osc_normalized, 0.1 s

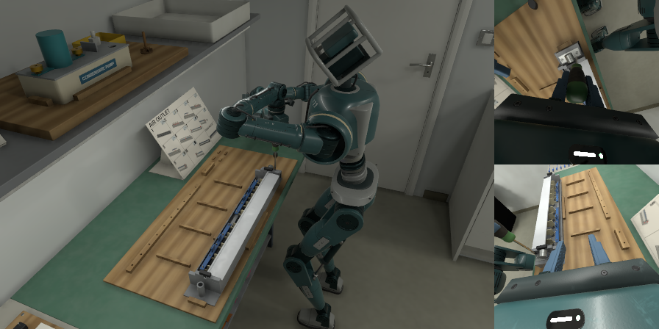R 440 -19 1016, 0 87 -50, 100 0 0, 44. L 272 49 1055, 0 0 -100, -78 62 0, 29. Base. Camera -116 1262 1828, 32 -75 -58, -93 -37 -3

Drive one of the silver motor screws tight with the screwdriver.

[0.000, 0.000, 0.000, 0.000, 0.000, 0.000, 0.19, 0.000, 0.000, 0.000, 0.000, 0.000, 0.000, 1.00, 0.000, 0.000, 0.000]
